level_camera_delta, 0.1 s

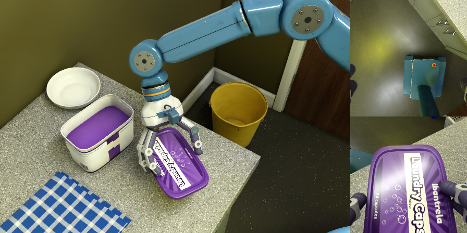R 15 804 527, 25 81 -54, -88 -5 -48, 100, tips 0 -62 146, 12 48 147, -12 62 146. L 156 590 116, 0 100 0, -20 0 98, 126, tips 0 75 145, 12 -74 147, -12 -74 147. Camera 1833, 2 78 63, 100 -2 0

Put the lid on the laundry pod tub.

R470472517500530500485t500508501i500501500m500489501 L499500500500500500500
